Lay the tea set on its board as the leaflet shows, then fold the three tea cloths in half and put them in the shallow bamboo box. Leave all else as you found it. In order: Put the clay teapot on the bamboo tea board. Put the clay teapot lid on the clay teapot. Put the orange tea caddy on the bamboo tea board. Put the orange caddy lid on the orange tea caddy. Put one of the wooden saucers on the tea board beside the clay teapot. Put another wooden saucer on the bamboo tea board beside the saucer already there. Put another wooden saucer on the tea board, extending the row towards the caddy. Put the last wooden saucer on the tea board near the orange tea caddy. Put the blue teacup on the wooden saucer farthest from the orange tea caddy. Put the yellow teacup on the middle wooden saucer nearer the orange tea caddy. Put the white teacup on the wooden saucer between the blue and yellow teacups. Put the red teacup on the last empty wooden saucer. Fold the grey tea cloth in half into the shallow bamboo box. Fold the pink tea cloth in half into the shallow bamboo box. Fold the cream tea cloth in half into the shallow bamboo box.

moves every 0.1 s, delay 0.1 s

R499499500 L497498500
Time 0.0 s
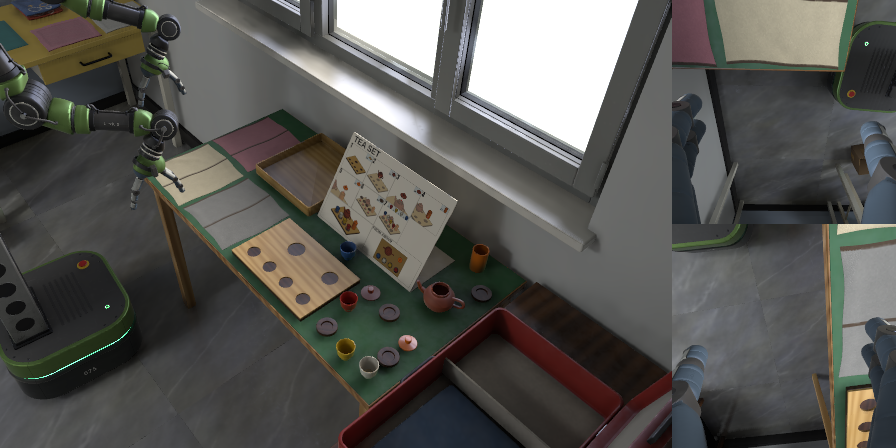C544 R363799588500600500581500559126t500425646i512574647m488574647e295718586 L349775689500600500419500441126t500575645i512426647m488426647e288678686

R501497503501498499500 L498498507500501498500
R504494508503494499500 L500496517499503495500
R508490515506489498500 L502494532498506491500
R512487521509484498500t500501500i500499500m500499500 L505491546498509486500
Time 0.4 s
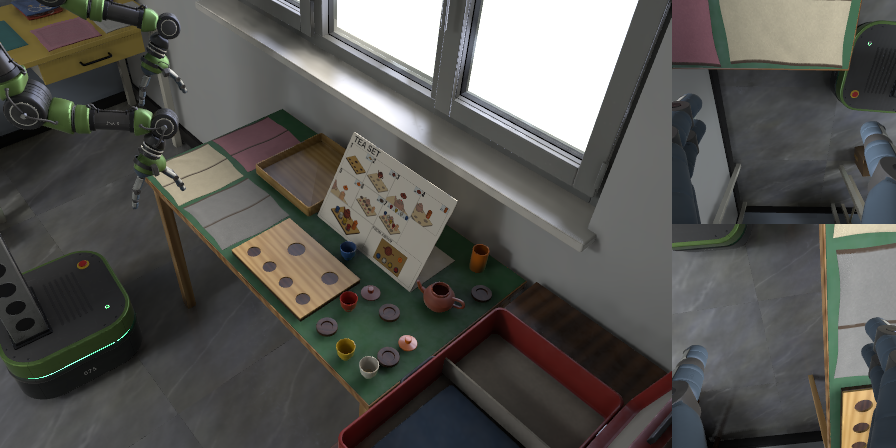C544 R364798590501600503578498563126t500425646i512574647m488574647e295718586 L350775693504600499418503443126t500575645i512426647m488426647e285683687

R515484525510481497500t500503501i500498501m500498501 L506490555497510484500
R517482527511480497500t500506503i500495502m500495502 L506490560497511482500
R516482527511479497500t500502500i500499500m500499500 L505489561497511482500
R516481526512479497500t500504501i500497501m500497501 L502489561498511482500
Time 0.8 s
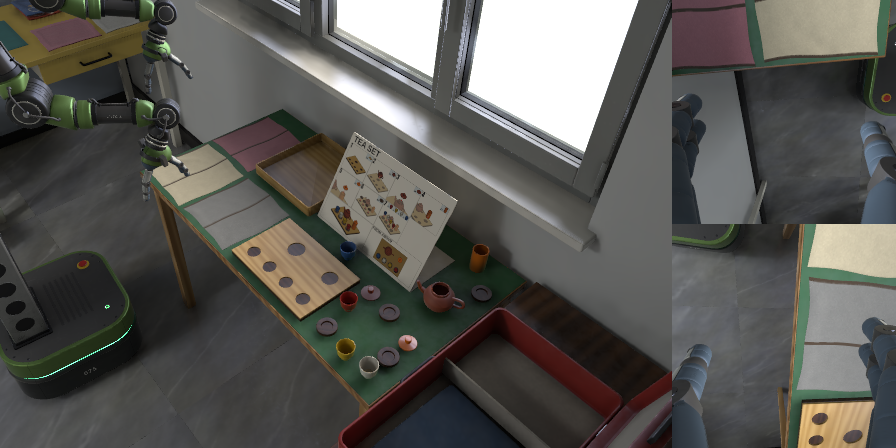C544 R369792599502599515562487577124t500429647i512570648m488570648e296718587 L353772711522597494413517453126t500575645i512426647m488426647e277689695

R515481526511479497500t500498499i500501499m500501499 L498488560500512483500
R514481526510478497500t500502501i500498501m500498501 L493487559502512485500
R512480525509478497500t500499499i500501499m500501499 L489486558503513487500
R511480525508478497500t500503501i500498501m500498501 L486484558504512487500
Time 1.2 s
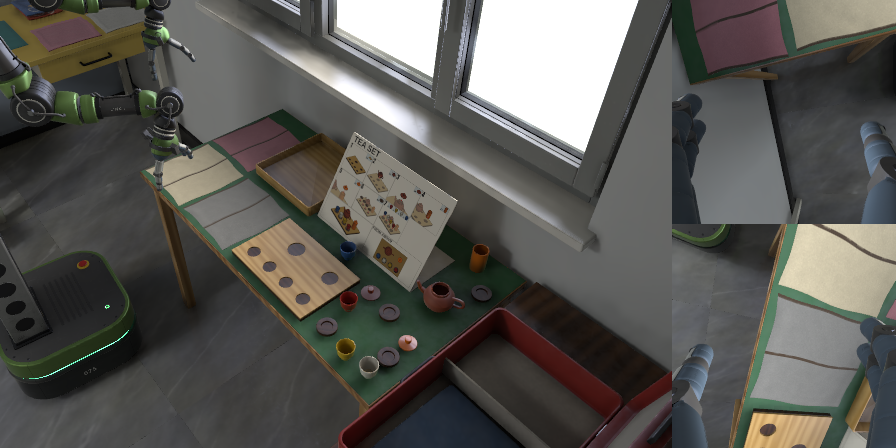C544 R374787608499596527541476588122t500430647i512570648m488570648e298717588 L352768731538592490412533465126t500575645i512426647m488426647e271692703

R510479524508478496500t500498499i500501499m500501499 L481484558504512487500
R510479524508477496500t500503501i500498501m500498501 L477484556505512487500
R509479522507477496500t500498499i500502499m500502499 L473483555505513488500
R508479521507477497500t500503501i500498501m500498501 L470483553506513489500
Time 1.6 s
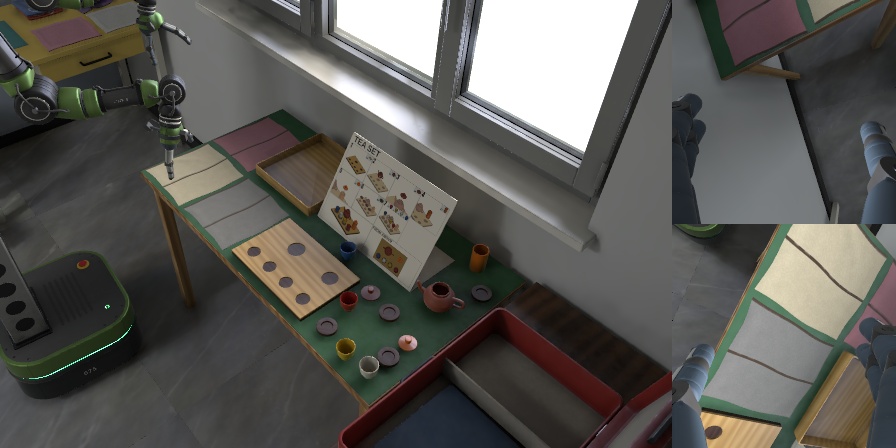C544 R378780616495594534516467593121t500431647i512569648m488569648e300717589 L346763749550586488414547480126t500575645i512426647m488426647e263695709

R507479521506477496500t500498499i500501499m500501499 L467482551507513491500
R507479520505477496500t500504501i500497501m500497501 L463483549508513493500
R507478520504477496500t500498499i500502499m500502499 L459483547509513494500
R506479519504477496500t500505501i500497501m500497501 L455482545509513494500
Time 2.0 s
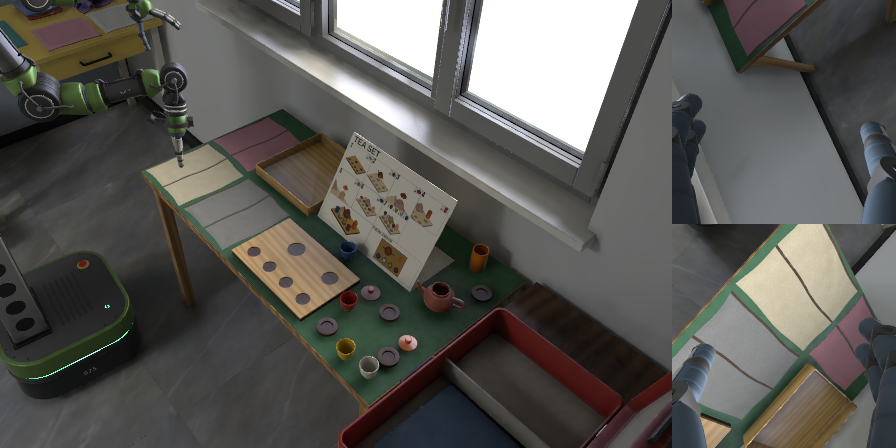C544 R380773623489592538490461592119t500432647i512568648m488568648e302716591 L335757766556582487417556497126t500575645i512426647m488426647e255698714

R505478518504477496500t500498499i500502499m500502499 L451482542509512495500
R505478517505477495500t500504501i500497501m500497501 L449482540509512495500
R504478516504477495500t500498499i500502499m500502499 L446483537510512496500
R504479515503477495500t500504501i500497501m500497501 L445483534510512498500
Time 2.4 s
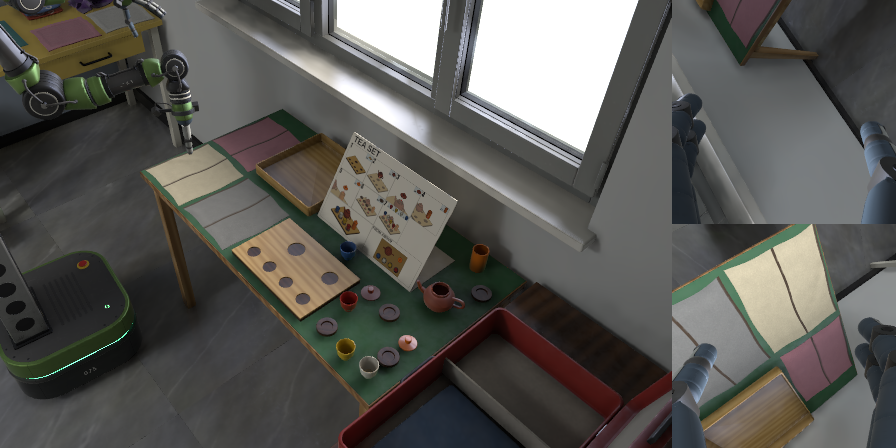C544 R382766629483591539465458584117t500434647i512568648m488568648e304715593 L319751780559580487421560514126t500575645i512426647m488426647e246702716

R504479514501478495500t500498499i500502499m500502499 L442483530510512501500
R504480514501478495500t500504501i500496501m500496501 L441483527510511502500
R505480513500478494500t500497499i500502499m500502499 L439484524510511503500
R504480512501478494500t500503500i500498500m500498500 L439484521510511503500
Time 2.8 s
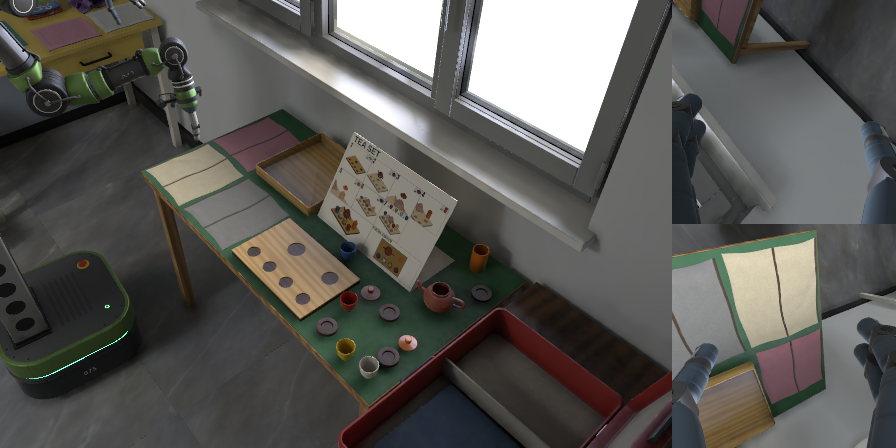C544 R383760633479591535445459573115t500435647i512567648m488567648e305715594 L302747788557582489423557529126t500575645i512426647m488426647e240704716

R504480511500479494500t500497498i500500498m500500498 L438484519509511503500
R504480511500479495500t500502500i500498500m500498500 L437484516509511503500
R504480511500480495500t500497499i500501499m500501499 L436484513508510505500
R505480510499480494500i500501499m500501499 L435485509508509507500
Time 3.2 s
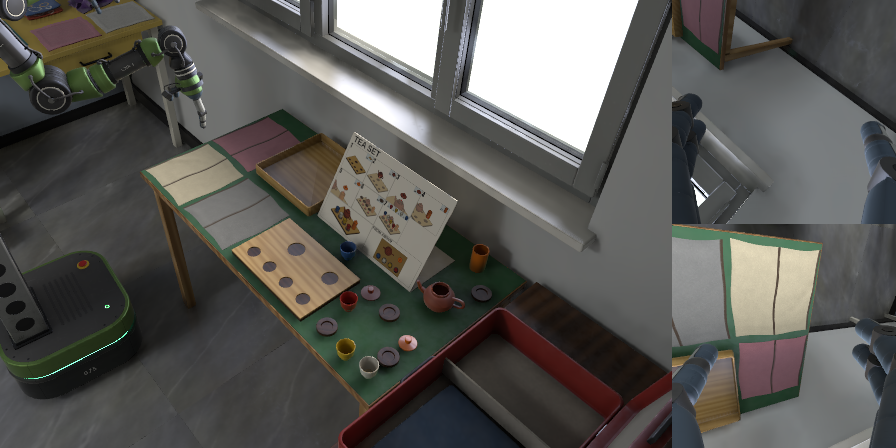C544 R385753638477593529425464555115t500434646i512566647m488566647e307714596 L279741795552585491427550546126t500575645i512426647m488426647e230708715

R505480509499480493500t500501500i500499500m500499500 L435484507507508508500
R505481508498480493500t500506501i500495501m500495501 L435485504507508509500
R504482508498480493500t500501500i500498500m500498500 L435484501507508509500
R505481508498481493500t500498499i500501500m500501500 L435485498507508509500
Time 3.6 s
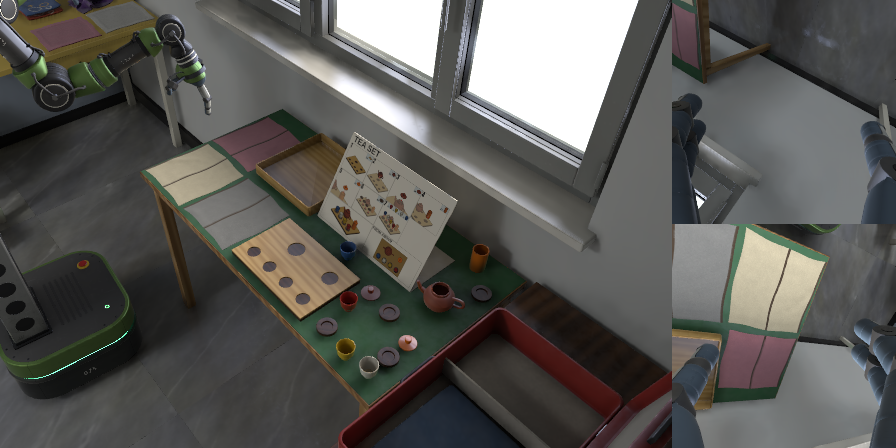C544 R386748641478595523413470539111t500436647i512564647m488564647e308713598 L260737797544589493427540555126t500575645i512426647m488426647e225709713

R505481508498481493500 L435484496507508509500
R506481508498481493500t500499499i500501499m500501499 L435484493507508510500
R506480508497482493500 L436484490505508511500
R506480507496482492500 L437483488504507512500
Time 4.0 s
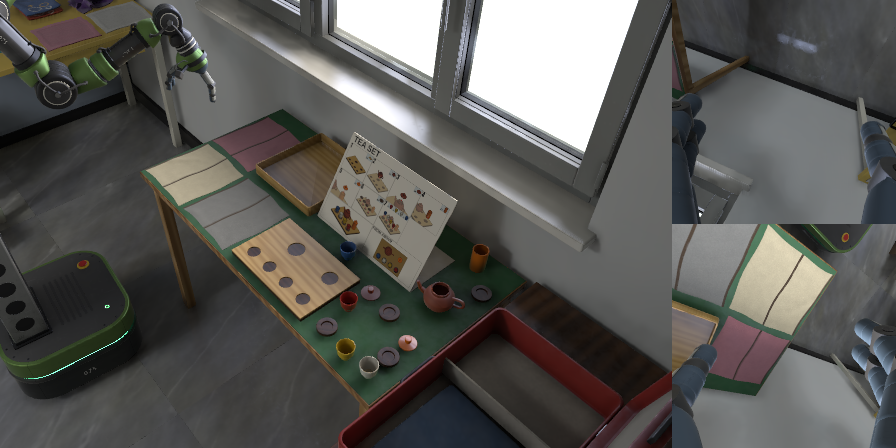C544 R388741644482597515404479518114t500434645i512565646m488565646e310712600 L236732795532595497429527566126t500575645i512426647m488426647e217712709

R506480507496483492500 L438483485503506512500
R506481507496483491500 L438483483502505513500
R506481507496483491500 L438483480502504513500
R506481507496483491500t500501500i500499500m500499500 L439482479502504514500
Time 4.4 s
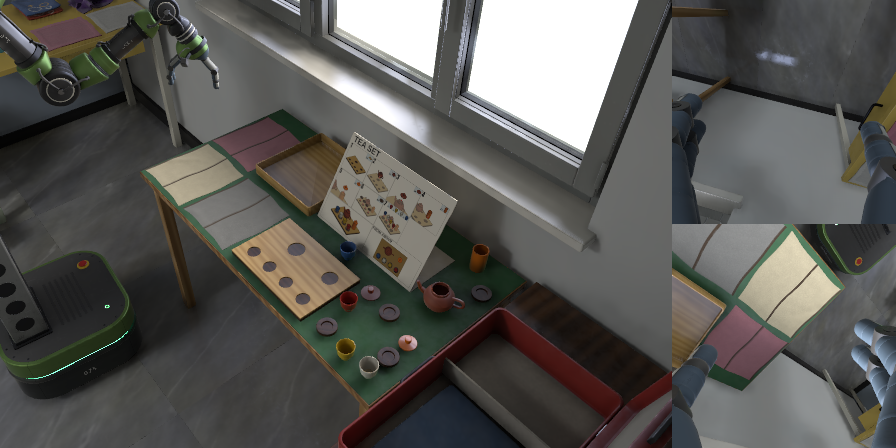C544 R391735646489599508401489499114t500434645i512565646m488565646e310712602 L215726790519598498431515571126t500575645i512426647m488426647e213714705

R507480506496483492500 L440482478502505513500
R507480506496484492500 L442483478502505513500
R506483505496486493500 L450485481501504511500
R504488503497490495500 L463489485501503509500
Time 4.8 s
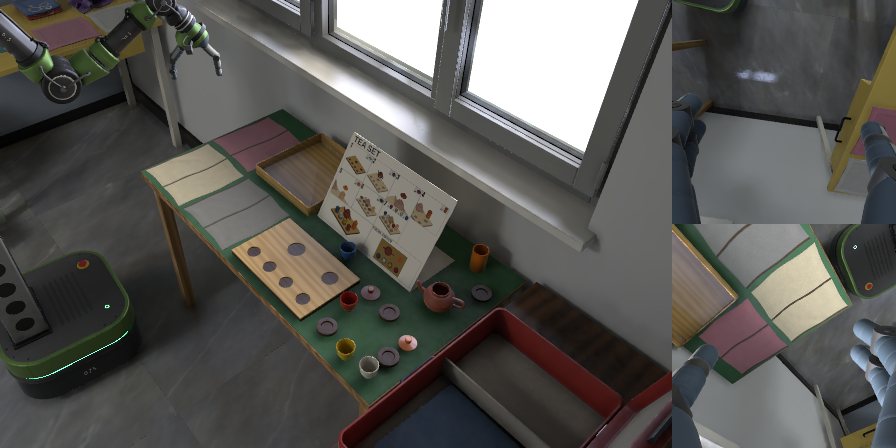C544 R393729649497600502402498481112t500435645i512564646m488564646e311711604 L196721783505600499433504574126t500575645i512426647m488426647e209716701

R502493501498494497500 L477493491
hold
hold
R500499499
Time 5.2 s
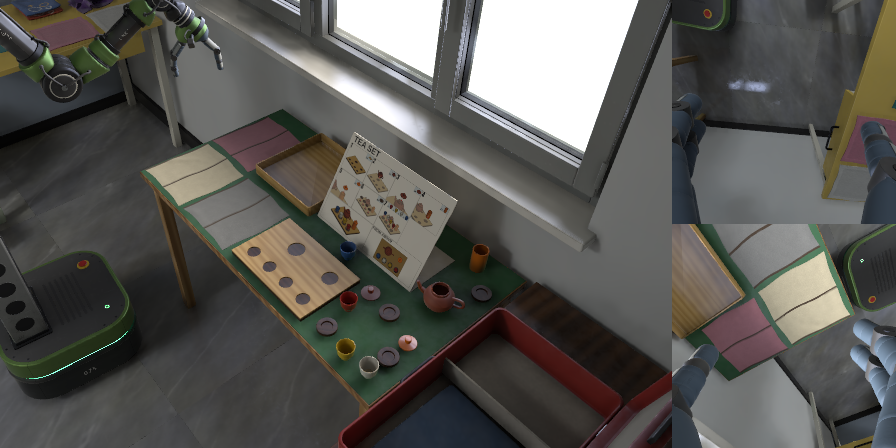C544 R394727649500600500403500476112t500435645i512564646m488564646e311710604 L190719781500600500435500576126t500575645i512426647m488426647e209716699

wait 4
R499499498 L499498498
R499499497 L499498497
hold
hold
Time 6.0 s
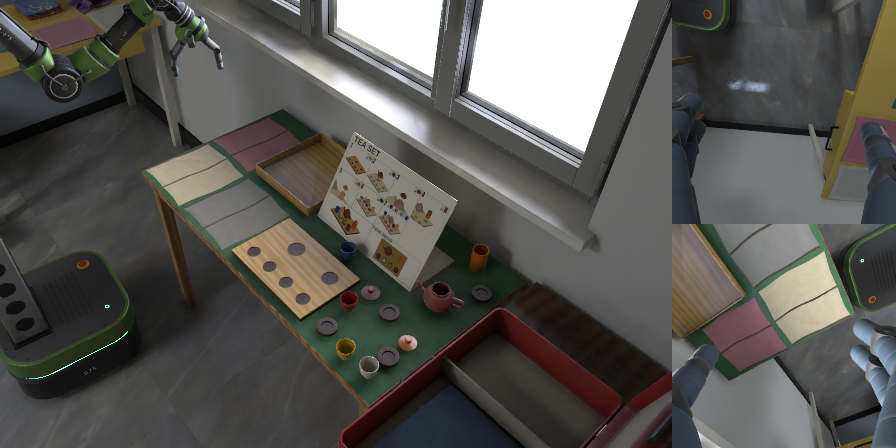C544 R394727649500600500403500476112t500435645i512564646m488564646e311711604 L190719781500600500434500576126t500575645i512426647m488426647e208716699

hold
hold
B500499500
B502495500
B503489500
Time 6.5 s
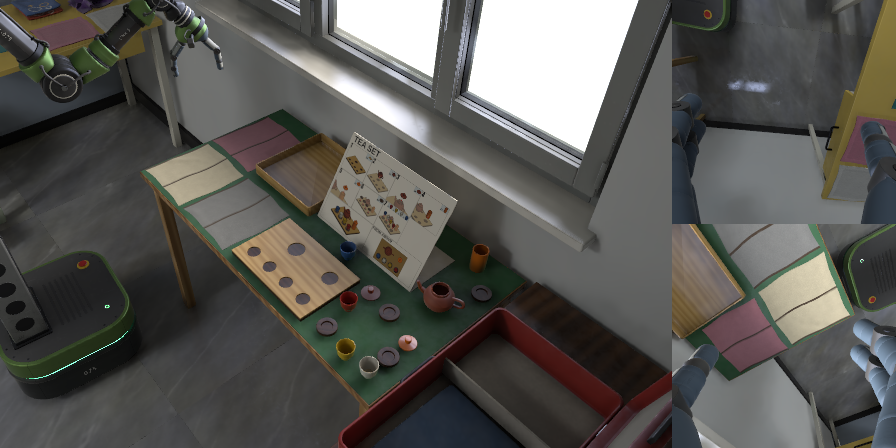C544 R394727649500600500403500476112t500435645i512564646m488564646e312711604 L190719781500600500434500576126t500575645i512426647m488426647e209716699

B505483500
B506478500
B508473500
B510468500
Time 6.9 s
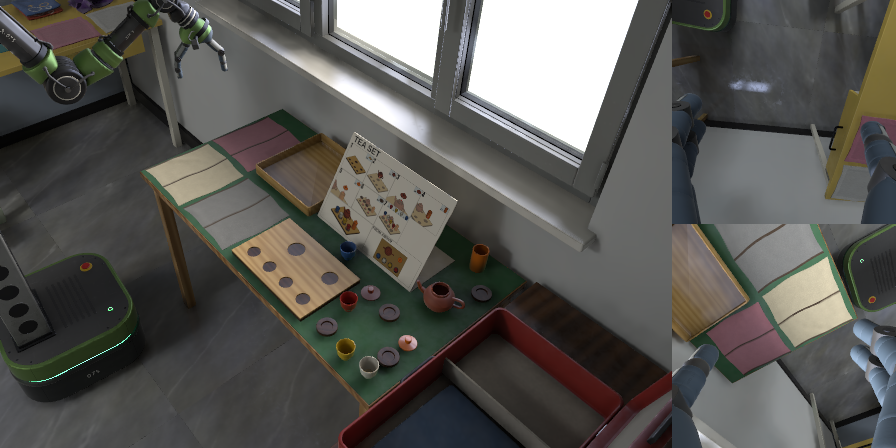C544 R400727644500600500403500476112t500435645i512564646m488564646e319711598 L196719776500600500434500576126t500575645i512426647m488426647e216716693

B511463500
B512458500
B513454500
B515450499
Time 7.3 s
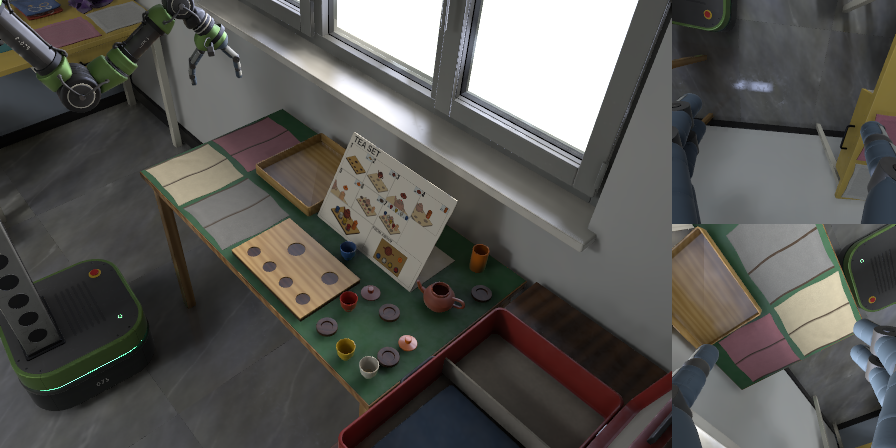C544 R413727634500600500403500476112t500435645i512564646m488564646e333711588 L209719766500600499434501576126t500575645i512426647m488426647e230716683

B516446499
B518441500
B519438500
R500500498 B519435500
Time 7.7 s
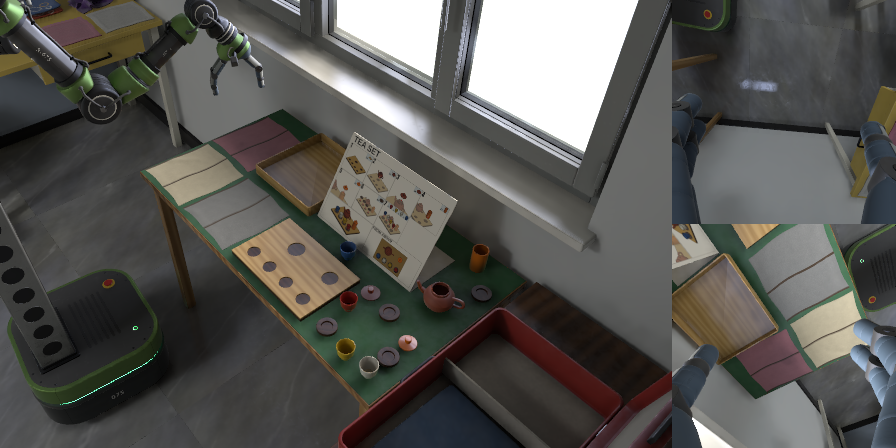C544 R432727619500600500403500476112t500435645i512564646m488564646e353711573 L229719751500600500435500576126t500575645i512426647m488426647e250716668

B519433499
B520431500
B521429500
B522427500
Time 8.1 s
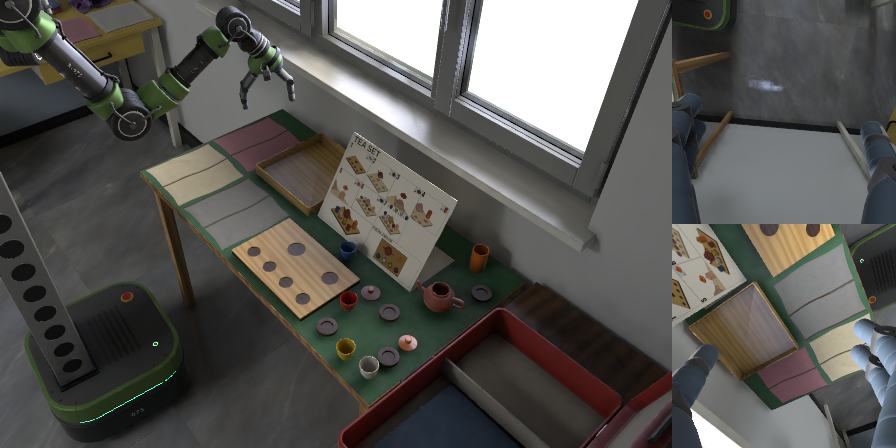C544 R455727601500600500403500476112t500435645i512564646m488564646e376711554 L252719733500600500435500576126t500575645i512426647m488426647e273716650

B522425499
B522425499
B522425500
B523425500
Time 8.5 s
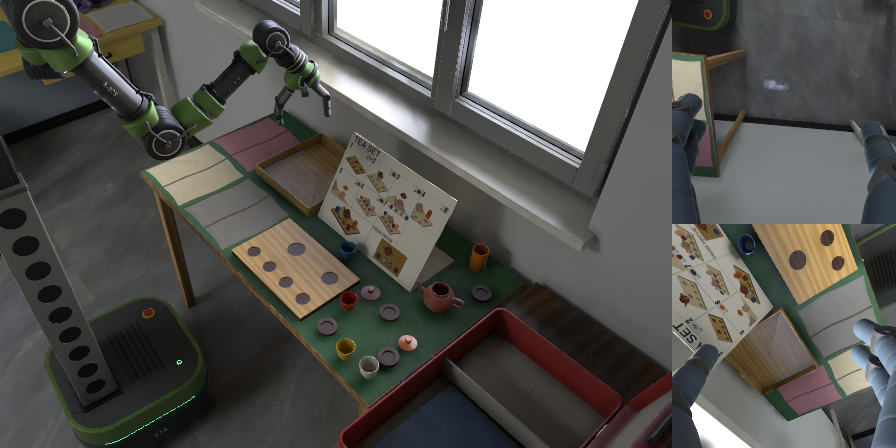C544 R481727581500600500403500476112t500435645i512564646m488564646e401711535 L278719714500600500435500576126t500575645i512426647m488426647e299716630

B523425500
B522426500
B521428500
B521429499
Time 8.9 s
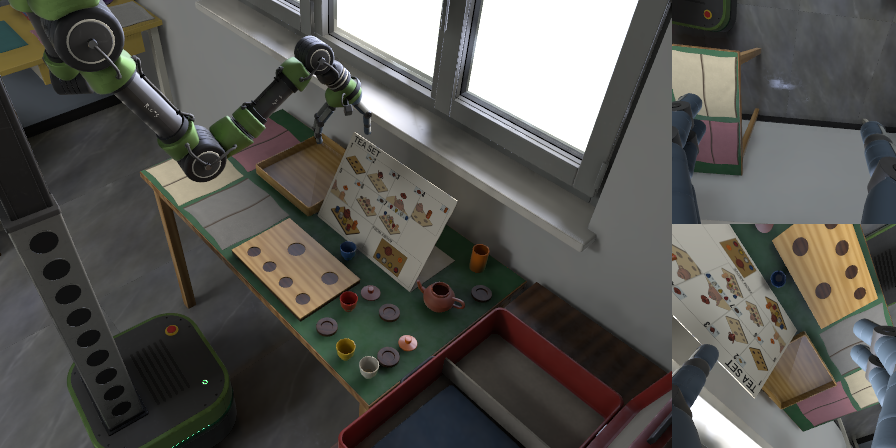C544 R506727562500600500403500476112t500435645i512564646m488564646e427711515 L303719694500600500435500576126t500575645i512426647m488426647e324716611

B520431499
B519434500
B518437500
B518440500
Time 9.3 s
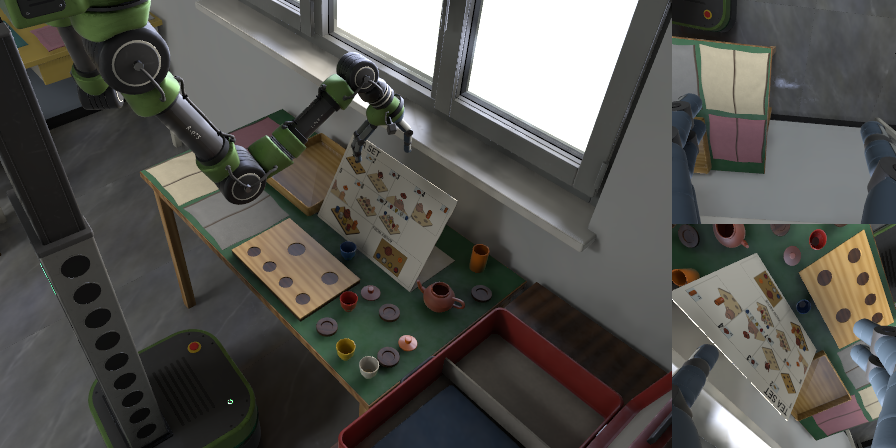C544 R530727543500600500403500476112t500435645i512564646m488564646e449711497 L327719676500600500435500576126t500575645i512426647m488426647e347716593

B517443500
B516447500
B515451500
B513455500
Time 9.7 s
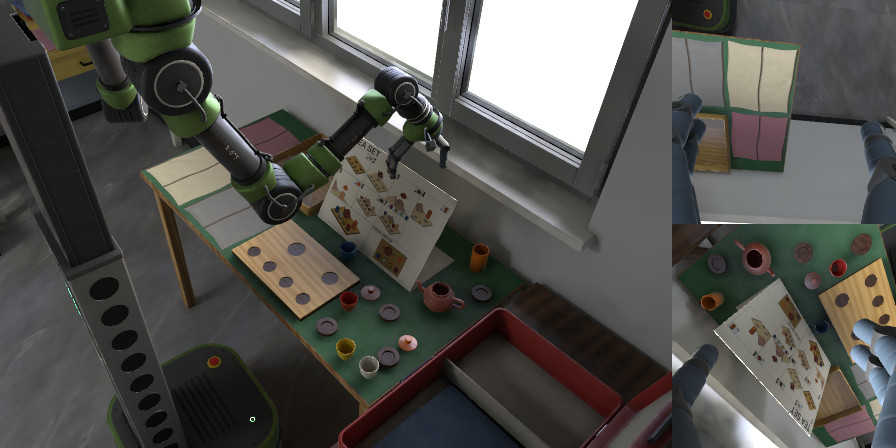C544 R549727528500600500403500476112t500435645i512564646m488564646e468711483 L346719661500600500435500576126t500575645i512426647m488426647e365716579

B512460500
B510465499
B509470499
B507475500
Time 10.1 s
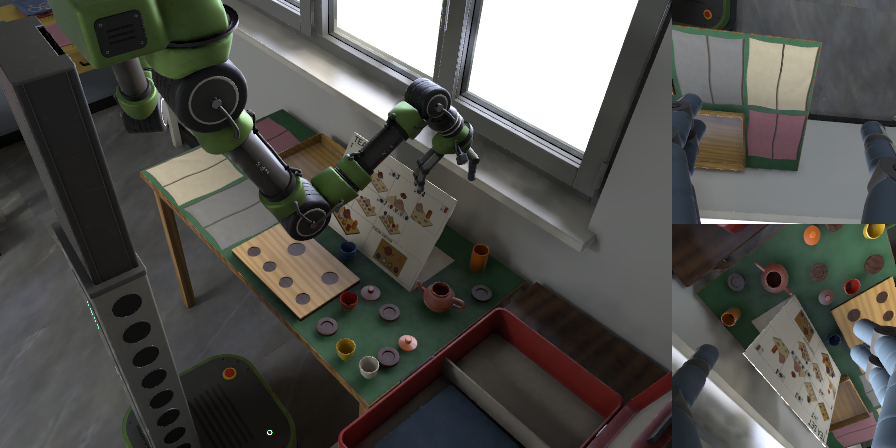C544 R562727518500600500403500477112t500435645i512564646m488564646e480711473 L360719651500600500435500576126t500575645i512426647m488426647e378716569

B506481500
B504486500
B503491500
hold
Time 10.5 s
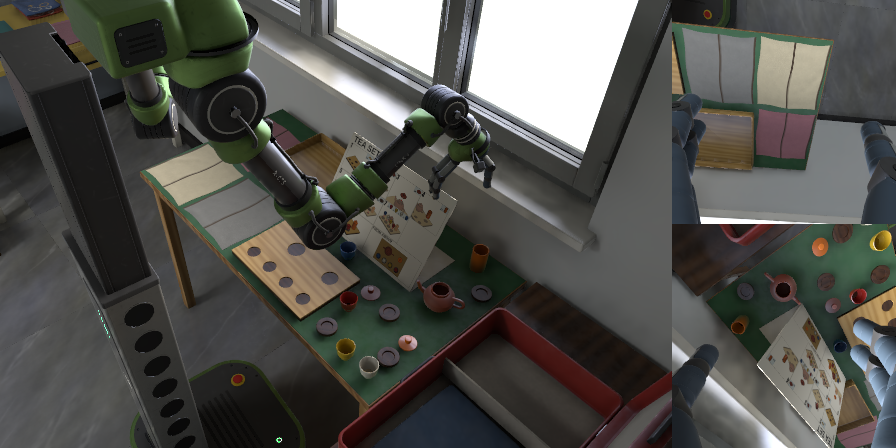C544 R568727513500600500403500477112t500435645i512564646m488564646e486711469 L366719646500600500435500576126t500575645i512426647m488426647e383716565

hold
hold
hold
hold
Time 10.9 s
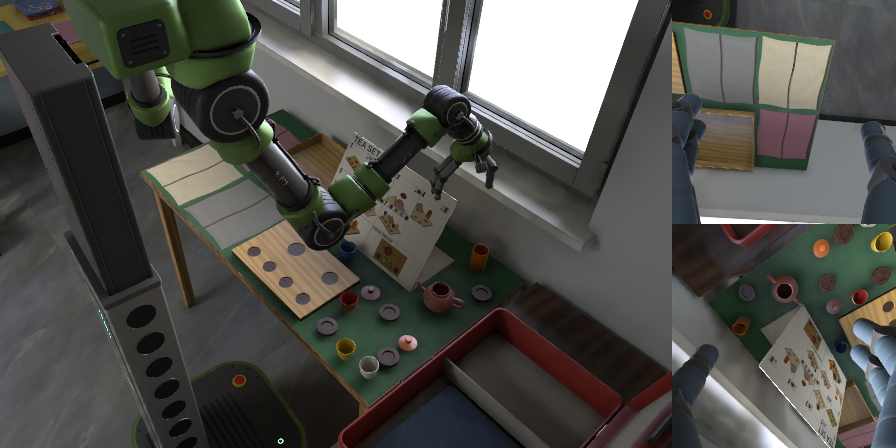C544 R568727513500600500403500477112t500435645i512564646m488564646e486711469 L366719646500600500435500576126t500575645i512426647m488426647e383716565

hold
hold
R500501498 L500500498
R499504499e501504500 L499504499e500505500
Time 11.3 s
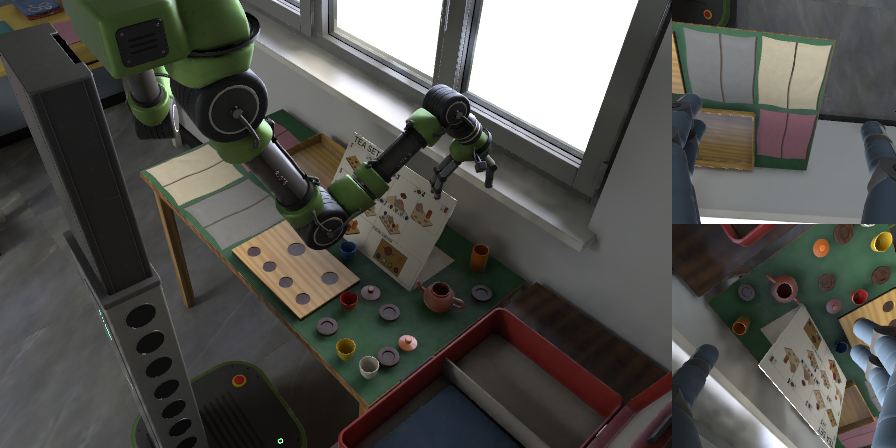C544 R568727513500600500403500477112t500435645i512564646m488564646e486711469 L366719646500600500435500576126t500575645i512426647m488426647e383716565

R499509499e501510500 L499510499e500510500
R499516499e501517501 L499516499e500517501
R499521499e501522501 L499521499e500523501
R500527499e500526500 L500526498e500526500
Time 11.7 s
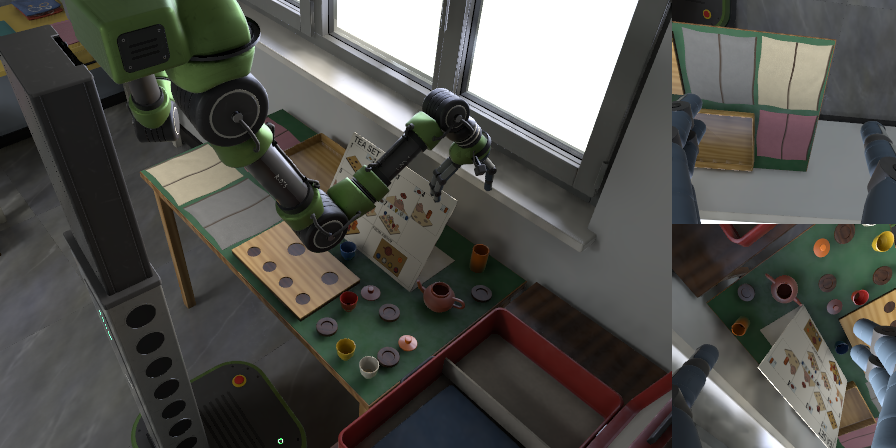C544 R568730513500600500403500477112t500435645i512564646m488564646e486715469 L366723646500600500435500576126t500575645i512426647m488426647e383720565

R500532498e499528499 L500531498e501528497
R500533498e499528499 L500532498e501528497
R499530498e499528500 L499530499e500528498
R499527499e500527500 L499527499e500527500
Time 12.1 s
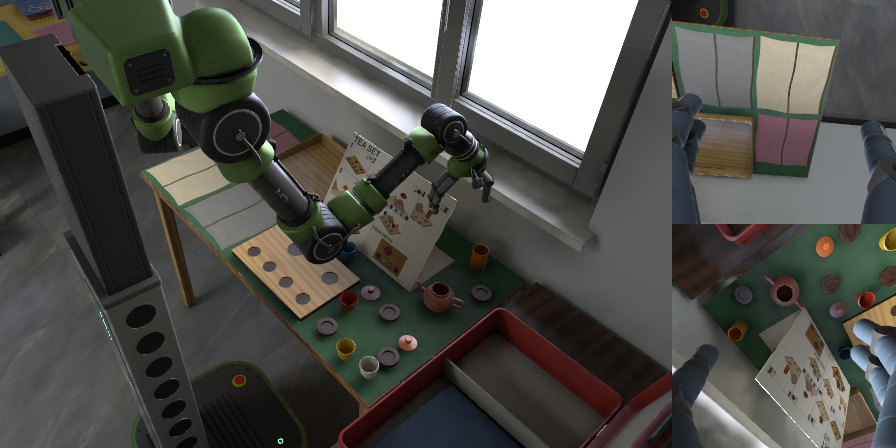C544 R568741513500600500403500477112t500435645i512564646m488564646e485724469 L366733646500600500435500576126t500575645i512426647m488426647e384730564

R499526499e501527500 L499527499e500527500
R499526499e501527501 L500525499e500527501
R500527499e501527501 L500526499e500528501
R500528499e501528500 L500527499e500528501
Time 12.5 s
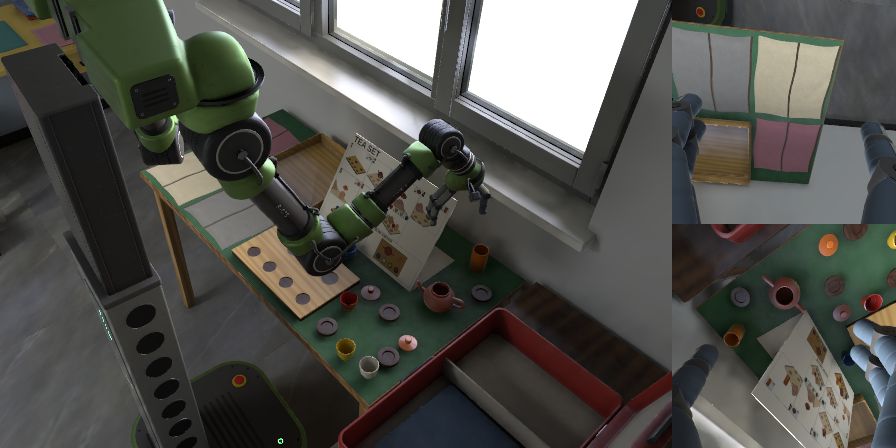C544 R568750513500600500403500477112t500435645i512564646m488564646e485733469 L366742646500600500435500576126t500575645i512426647m488426647e384739564

R500527499e501528501 L499527498e500528501
R499527498e501528500 L499528498e500528500
R499527498e500528500 L499528498e500528500
R499527498e501527500 L500527499e500528501
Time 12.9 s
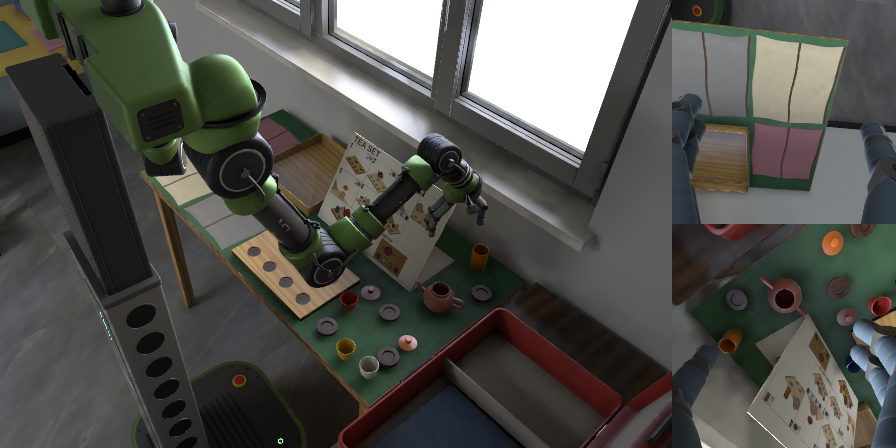C544 R568759513500600500403500477112t500435645i512564646m488564646e485742469 L366751646500600500435500576126t500575645i512426647m488426647e384748564

R500527499e501527501 L500527499e500528501
R500527499e501527501 L500526499e500528501
R500527499e501527501 L499527499e500528500
R499527499e500527500 L499526499e500527500
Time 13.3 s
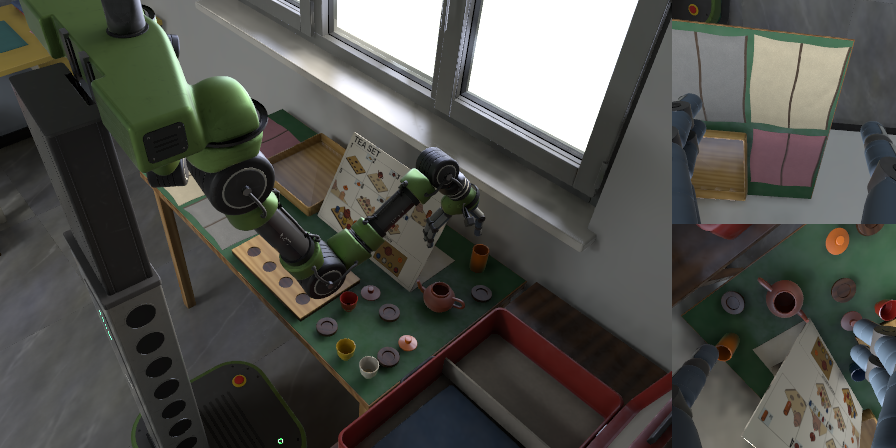C544 R568768513500600500403500477112t500435645i512564646m488564646e485752469 L366761646500600500435500576126t500575645i512426647m488426647e384757564

R499526499e500527500 L499526499e500527500
R499526499e500527500 L500526498e500527500
R500526499e501527501 L500526498e500527501
R500527499e501527500 L500527499e500528500
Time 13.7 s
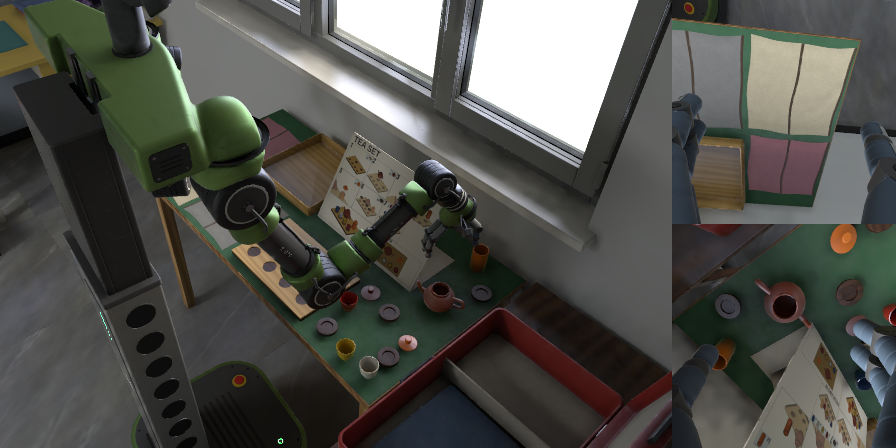C544 R568777513500600500403500477112t500435645i512564646m488564646e485760469 L366769646500600500435500576126t500575645i512426647m488426647e384766564

R500527499e501527500 L500526499e500527501
R499526499e501527501 L499525499e500527502
R499522499e502526501 L499521499e500527504
R499516499e503522502 L499516499e500522504
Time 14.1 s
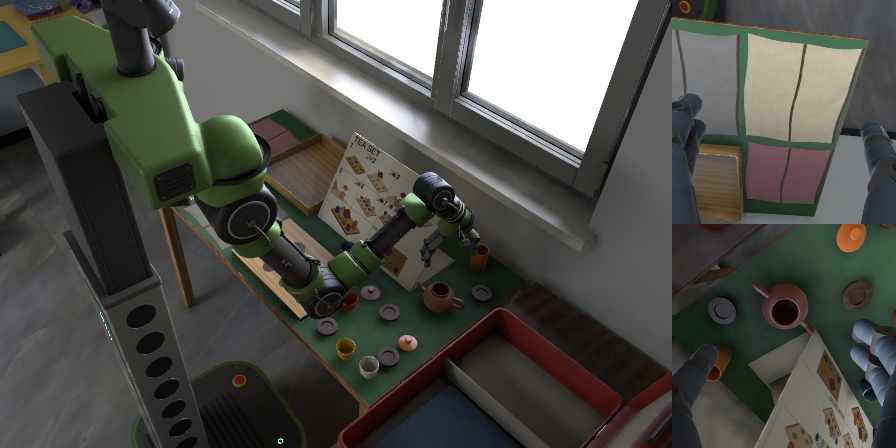C544 R568785513500600500403500477112t500435645i512564646m488564646e485767469 L366777646500600500435500576126t500575645i512426647m488426647e384773564

R500510499e503514501 L500510499e500515503
hold
hold
hold
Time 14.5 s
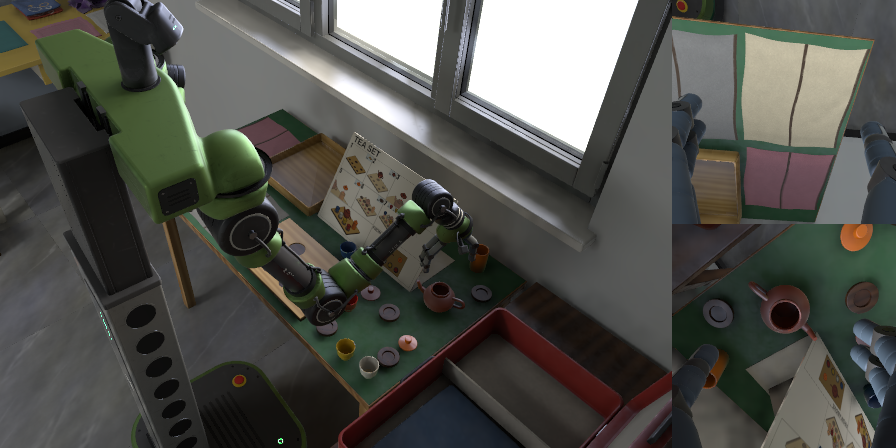C544 R568789513500600500403500477112t500435645i512564646m488564646e486773469 L366782646500600500435500576126t500575645i512426647m488426647e383778565

R499509500
R498519501i500499500m500499500
R498532503
R498540504t500501500
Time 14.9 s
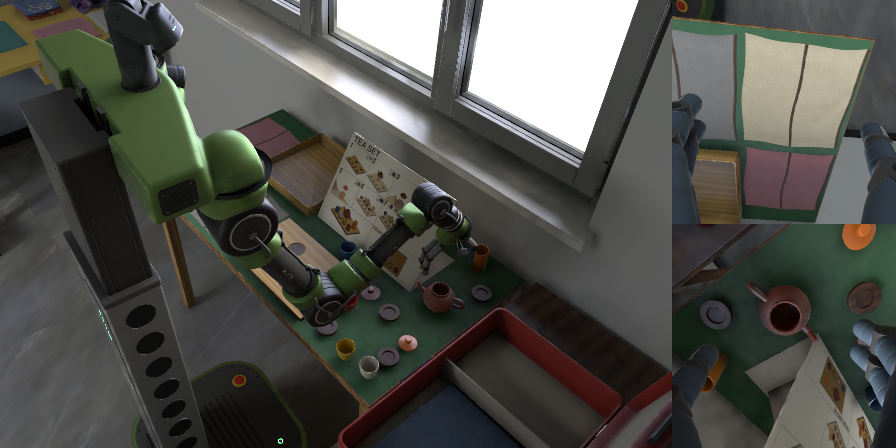C544 R568794514500600500403500477111t500435645i512563646m488563646e484774468 L366782646500600500435500576126t500575645i512426647m488426647e383778565

R498546504500499500500
R498548504t500501500i500499500m500499500
R498549503
R498549502t500501500
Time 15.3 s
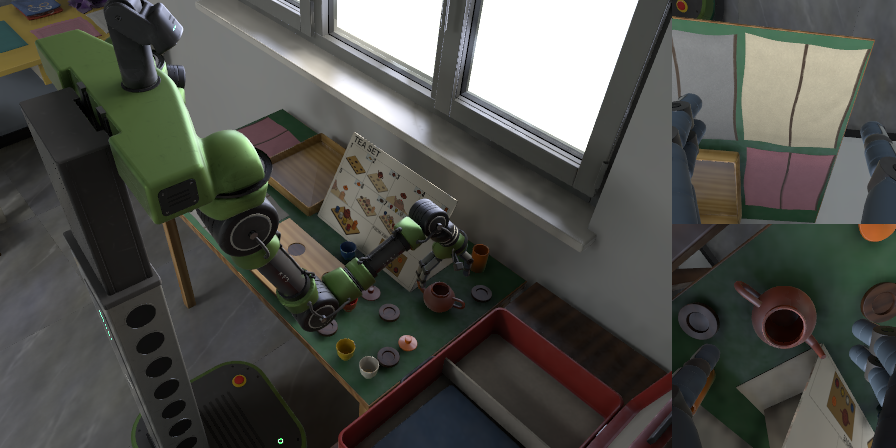C544 R568809515499600499403499476109t500436645i512563646m488563646e480776467 L366782646500600500435500576126t500575645i512426647m488426647e383778565

R498549500501500499500
R499546499
R500537499
R500526499
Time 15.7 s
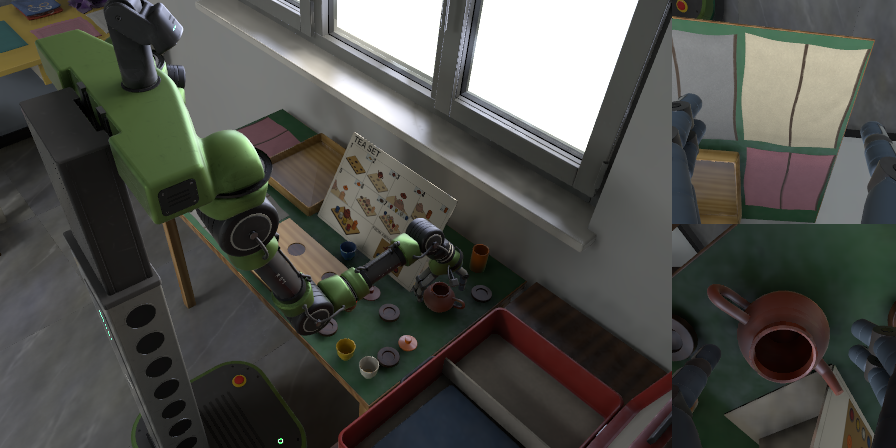C544 R567825516500600500403500476108t500437645i512563646m488563646e478777465 L366782646500600500435500576126t500575645i512426647m488426647e383778565

R499514498
hold
hold
R500500499
